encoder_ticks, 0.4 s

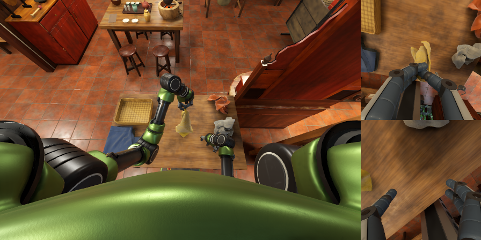R joints 9 -32 117 33 -68 113, 285 -205 938, -4 -5 -100, -64 -76 7, 100, tips 0 -59 145, 12 58 147, -12 58 147. L joints -25 13 115 35 -103 136, 464 -28 1173, 0 0 -100, 9 -100 0, 0, tips 0 0 143, 12 5 143, -12 -6 148. Torso joints 828. Base. Head 0 66. Camera 92 -1 1811, 41 0 -91, 0 -100 0
2147,1683,3381,2421,1275,3339,100,0,-59,145,12,58,147,-12,58,147,1760,2200,3355,2441,881,3599,0,0,0,143,12,5,143,-12,-6,148,828,0,0,2048,2048,2797

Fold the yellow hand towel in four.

2146,1683,3381,2420,1275,3340,100,0,-59,145,12,59,147,-12,59,147,1859,2108,3367,2439,934,3535,1,0,-29,122,12,22,132,-12,24,130,828,0,0,2048,2049,2797
